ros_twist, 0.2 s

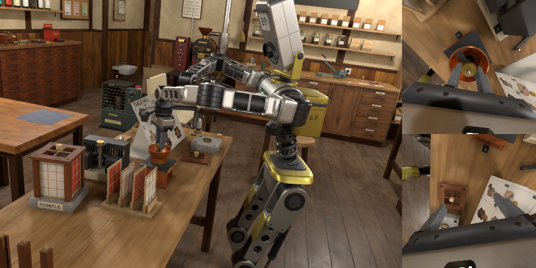R 421 -161 192, 0 0 -100, 97 22 0, 110. L 504 39 164, 1 0 -100, 49 -87 0, 33. Base. Camera 422 1307 663, -6 -94 -33, -99 2 11

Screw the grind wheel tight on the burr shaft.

right_twist: {linear: {x: 0.000, y: 0.000, z: 0.000}, angular: {x: 0.00, y: 0.00, z: 0.00}}
right_gripper: {position: 0.110}
left_twist: {linear: {x: 0.000, y: 0.000, z: 0.000}, angular: {x: 0.00, y: 0.03, z: -2.20}}
left_gripper: {position: 0.023}
cmd_vel: {linear: {x: 0.000, y: 0.000}, angular: {z: 0.00}}
